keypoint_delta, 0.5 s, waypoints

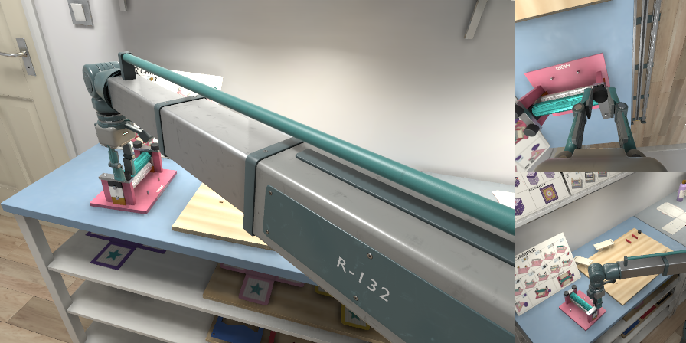R -312 414 655, 0 100 -1, -35 -1 -94, 24. Base. Camera 529, 3 52 85, 100 -5 0

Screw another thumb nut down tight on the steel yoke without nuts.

R500501500503500487497500513 B500500500
